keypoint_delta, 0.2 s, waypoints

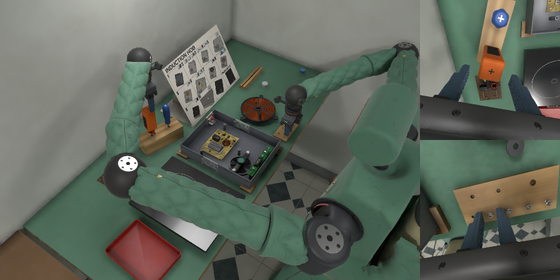R 353 1258 1167, 1 100 0, 56 0 83, 21. L -242 1036 1104, 0 100 0, 62 0 -79, 64. Base. Camera 1289, 0 75 66, 100 0 0

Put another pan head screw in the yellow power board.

R500506501500500499500500499 L500500500 B500500500
